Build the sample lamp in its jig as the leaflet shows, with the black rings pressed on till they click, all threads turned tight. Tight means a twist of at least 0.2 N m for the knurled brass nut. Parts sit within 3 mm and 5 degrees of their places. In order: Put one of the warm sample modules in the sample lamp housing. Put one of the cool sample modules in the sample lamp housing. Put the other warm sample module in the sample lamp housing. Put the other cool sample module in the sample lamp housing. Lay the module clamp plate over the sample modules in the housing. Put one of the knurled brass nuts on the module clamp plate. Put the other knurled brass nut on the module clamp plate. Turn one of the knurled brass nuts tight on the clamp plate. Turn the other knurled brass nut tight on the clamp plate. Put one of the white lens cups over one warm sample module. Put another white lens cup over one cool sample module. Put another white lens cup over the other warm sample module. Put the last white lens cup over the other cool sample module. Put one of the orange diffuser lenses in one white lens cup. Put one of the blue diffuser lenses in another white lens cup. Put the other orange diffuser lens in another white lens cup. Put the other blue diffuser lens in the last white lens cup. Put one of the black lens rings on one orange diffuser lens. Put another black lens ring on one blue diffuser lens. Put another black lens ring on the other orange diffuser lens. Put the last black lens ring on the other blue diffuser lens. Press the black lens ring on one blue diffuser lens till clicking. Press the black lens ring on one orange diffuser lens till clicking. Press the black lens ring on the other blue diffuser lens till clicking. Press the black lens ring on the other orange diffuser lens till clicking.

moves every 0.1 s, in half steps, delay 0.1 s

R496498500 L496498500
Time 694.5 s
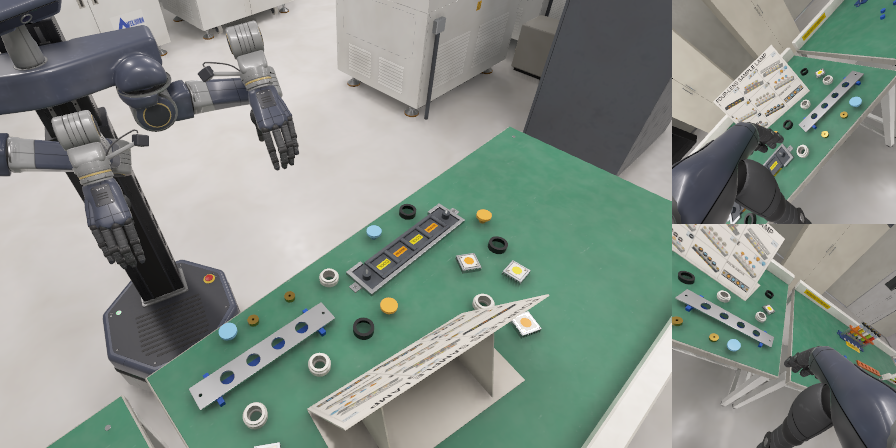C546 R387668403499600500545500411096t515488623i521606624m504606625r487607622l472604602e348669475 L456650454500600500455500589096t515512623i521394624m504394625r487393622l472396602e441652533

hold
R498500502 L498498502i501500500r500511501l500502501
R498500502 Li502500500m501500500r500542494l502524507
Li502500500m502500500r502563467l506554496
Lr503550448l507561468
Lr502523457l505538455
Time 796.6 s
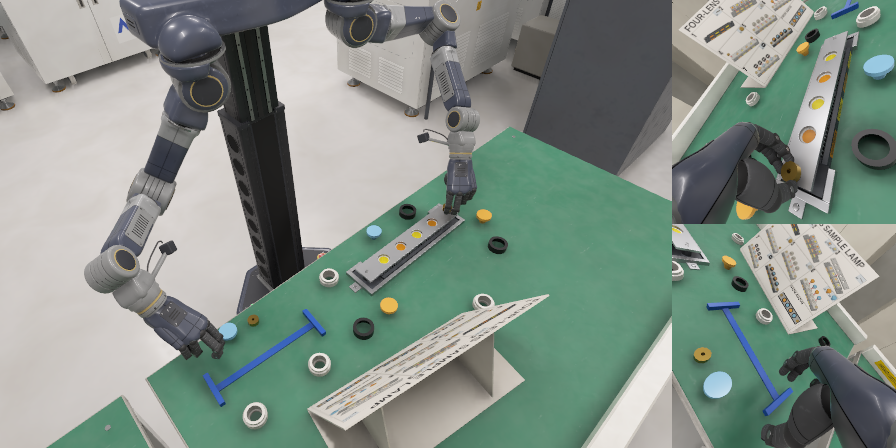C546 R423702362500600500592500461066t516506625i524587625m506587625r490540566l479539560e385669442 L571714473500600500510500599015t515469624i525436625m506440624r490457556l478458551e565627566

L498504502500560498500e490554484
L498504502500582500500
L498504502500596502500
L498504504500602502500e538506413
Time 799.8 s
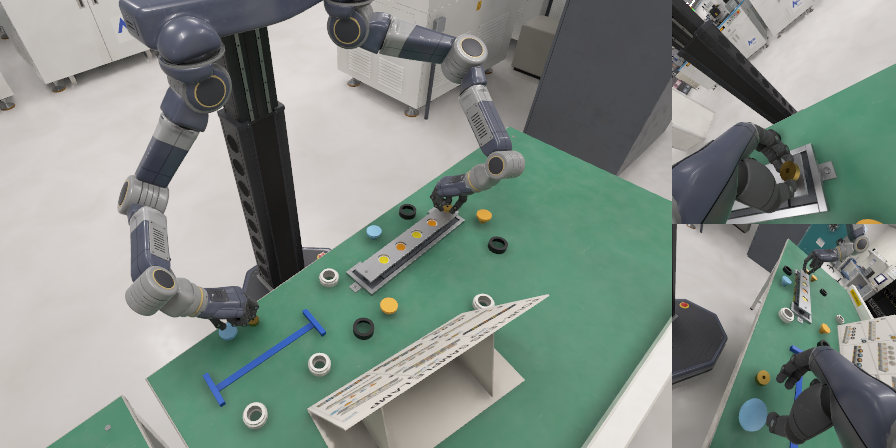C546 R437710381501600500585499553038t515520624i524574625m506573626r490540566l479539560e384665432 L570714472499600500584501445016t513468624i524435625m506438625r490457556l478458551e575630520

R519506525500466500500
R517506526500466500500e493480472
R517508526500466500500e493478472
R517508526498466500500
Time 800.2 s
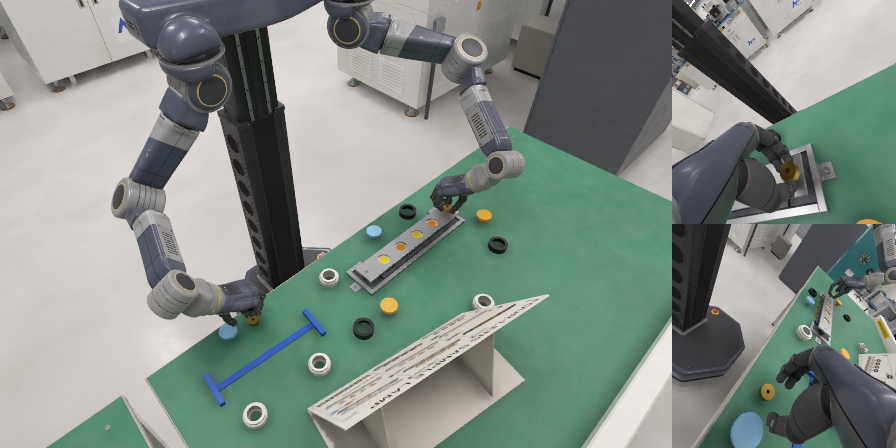C546 R441712386501600500567500574038t515520624i524574625m506573626r490540566l479539560e384662427 L570714472499600500584500445016t514468624i523435625m506438625r490457556l478458551e575630520

R517506526500468500500
R510502518500478502500
R504500508
hold
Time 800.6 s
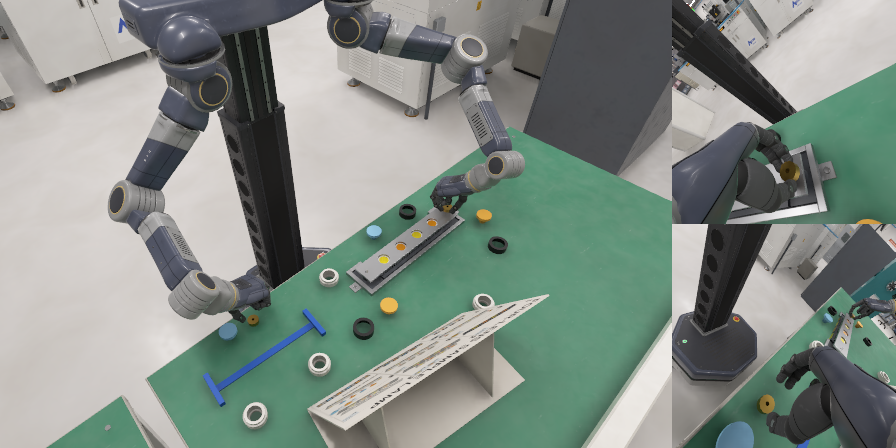C546 R443713389500600500554500584038t515520624i524574625m506573626r490540566l479539560e385661424 L570714472499600500584501445016t514468624i523435625m506439625r490457556l478458551e575630519

hold
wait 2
R502498502
R504498502
hold
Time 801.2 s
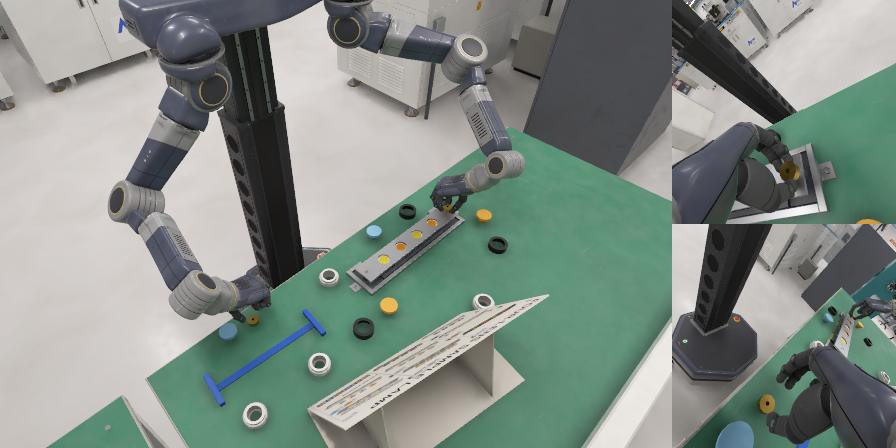C546 R443713389500600500555500584038t515520624i524574625m506573626r490540566l479539560e385661424 L570714472499600500584500445016t514468624i523435625m506439625r490457556l478458551e575630519

hold
R500510504
R500524504
R500532504
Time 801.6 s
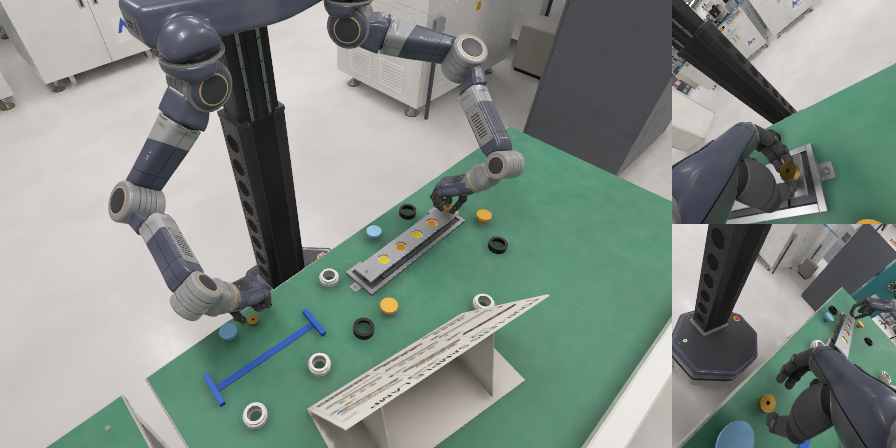C546 R443716389500600500555500584038t515520624i524574625m506573626r490540566l479539560e385661424 L570714472499600500584500445016t514468624i523435625m506439625r490457556l478458551e575630519

R502534502t500503500i500497500m500497500
R502530502t500505499i500498500m500497499
R502520504t500503500i500497500m500498500
R500510504t500506499i499497500m500496499r500500499l500500499
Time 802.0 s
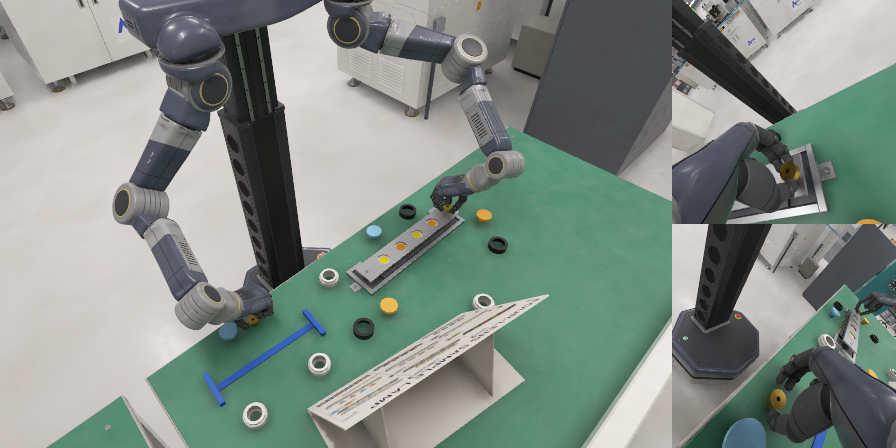C546 R443722389500600500555500584032t515524624i524571625m506571625r490540566l479539560e387663424 L570714472499600500584500445016t514468624i523435625m506439625r490457556l478458551e575630520

Rt500499500i499500500m500500501r500499500l501500500
Rt500499500i500501500m500501500r500499500l500500501
Rt500502500i501496500m500497500r500500501l500500501
Rm500495500r500501500
Ri500495500m500495500
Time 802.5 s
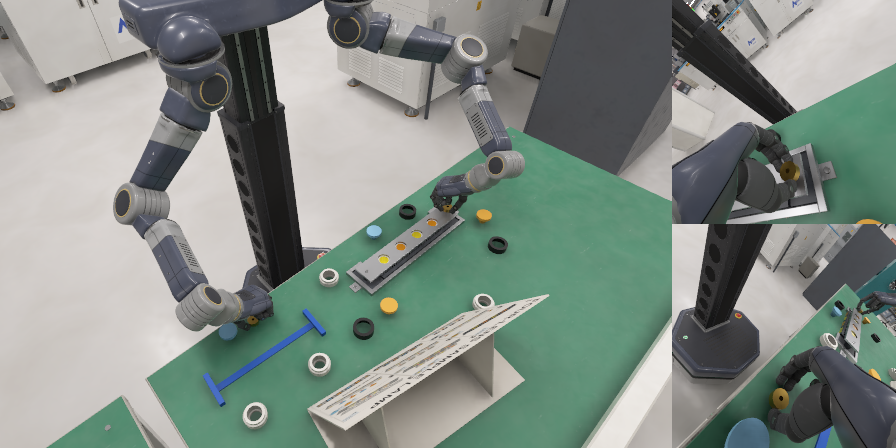C546 R443723389500600500555500584028t515526624i524568625m506568625r490540566l479539560e387663424 L570714472499600500584500445016t514468624i523435625m506439625r490457556l478458551e575630520

Rt500503500i500495500m500495500
Ri500495500m500495500
Rt500498500i500495500m500497500
Rt500503499i499498499m500498499l500500499
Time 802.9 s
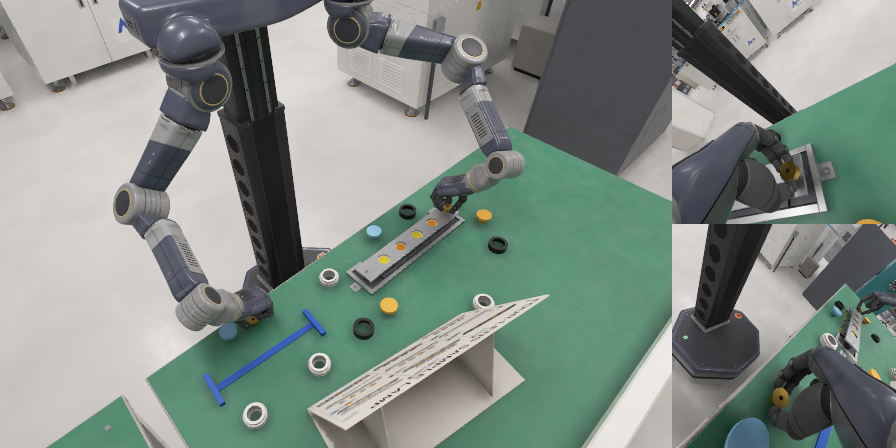C546 R443723389500600500555500584021t515527624i524563626m506563626r490541566l479539560e387663424 L570714472499600500584500445016t514468624i523435625m506439625r490457556l478458551e575630519

Rt501513497i499496498m500495497r500500497l500500498
Rt502520494i499494497m500493496l501500497
Rt502518495i499493498r500500497
Rt501517495i498491498m499492497r500500497l501501497
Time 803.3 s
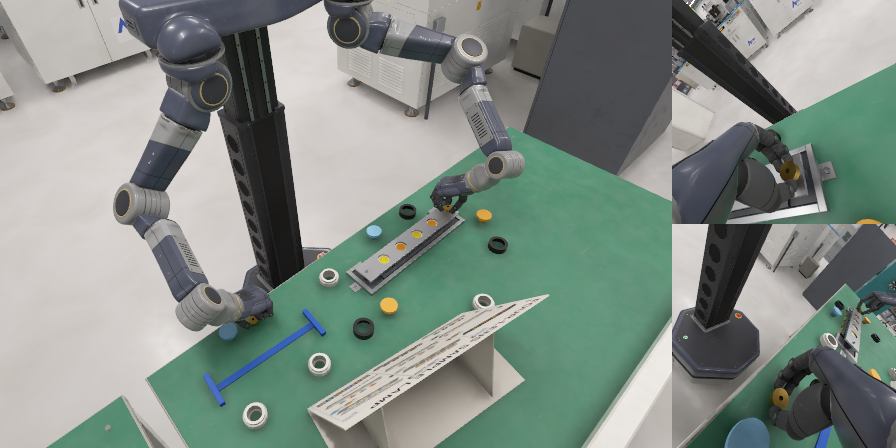C546 R443723389500600500555500584019t516529624i524563625m507562625r490540564l479539558e387663424 L570714472499600500584500445016t514468624i523435625m506439625r490457556l478458551e575630520

Rm499491497r500500497
Rt501517495i498490497r500500497l500500498
Rr500500497l500500498
Lt509480494m500505499
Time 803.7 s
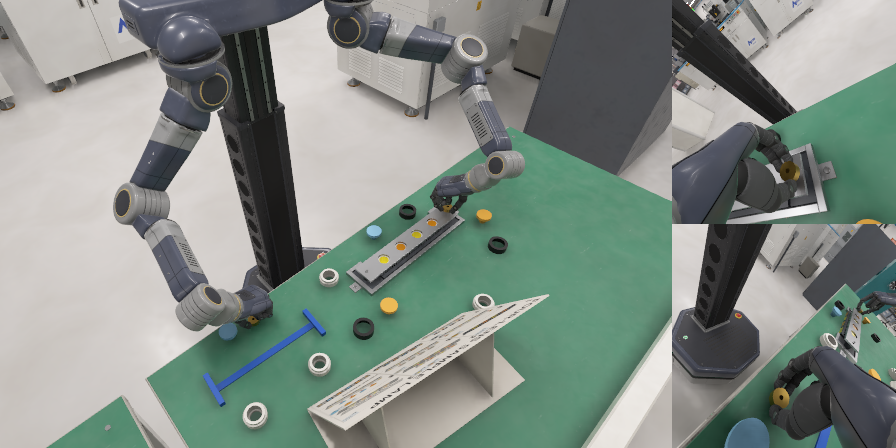C546 R443723389500600500555500584018t516529624i524562625m506562625r490540560l479540555e387663424 L570714472499600500584500445016t514468624i523435625m506439625r490457556l478458551e575630520

Rr500501497l500501498 L500500504500500500500
hold
hold
Rr499501499l500501499 Lt505479493m501503499
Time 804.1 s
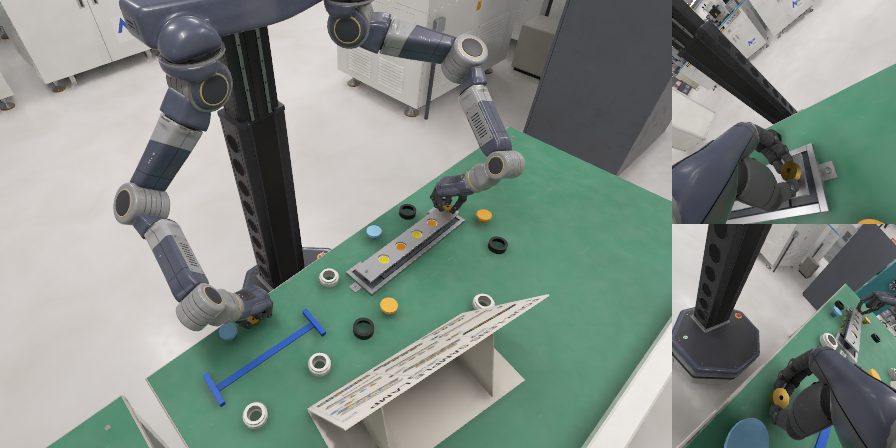C546 R443723389500600500555500584018t515529624i524562625m506562625r490541557l479540552e387663424 L570714472499600500584501445016t516469625i523435625m506440625r490457556l478458551e575630520

R500498502 L500498502500500500500
hold
Rr500501499l500501499 L500500504
hold
L500498502
Lt503479493
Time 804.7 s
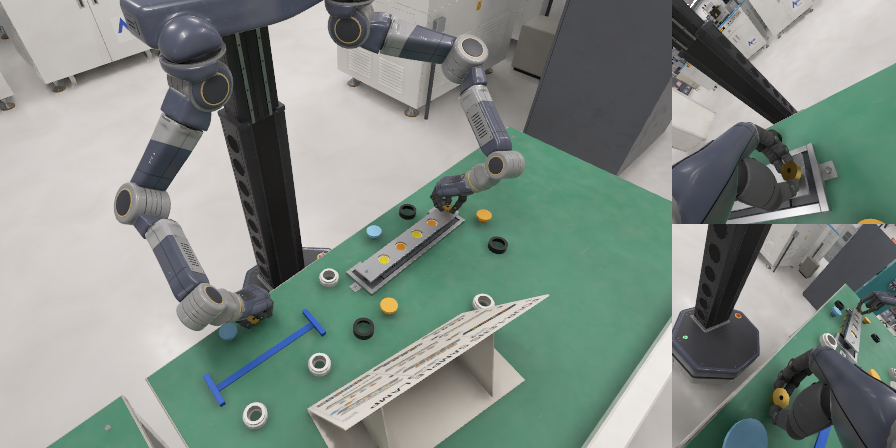C546 R443723389500600500555500584018t515529624i524562625m506562625r490543556l478542551e387663424 L570714472499600500584501445016t516469625i523435625m506440625r490457556l478458551e575630519

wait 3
L498500502t502488496i499509497m500502499
Lt500499500i500501500m500501500
Lt500501500i500499500m500499500
Lt500502500i500497500m500497500
Lt500503500i500496500m500496500
Rt500517495 Lt500508500i500493500m500491500r500501502l500501501
Li500495500m500492500r500502503l501502503
